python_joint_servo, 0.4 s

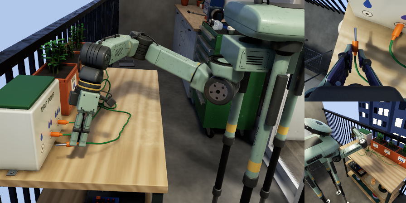R joints 31 106 -80 104 100 -78 58, 711 252 80, 19 25 -95, 31 -93 -18, 13. Torso joints 596. Base. Camera 560 981 539, -7 -91 -41, -100 5 7
arm.servo_j([0.538, 1.843, -1.396, 1.813, 1.752, -1.369, 1.020])
arm.gripper.move(0.013)
torso.move(0.596)
base.move(0.000, 0.000, 0.000)

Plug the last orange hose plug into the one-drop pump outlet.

arm.servo_j([0.524, 1.829, -1.439, 1.791, 1.711, -1.310, 1.345])
arm.gripper.move(0.000)
torso.move(0.597)
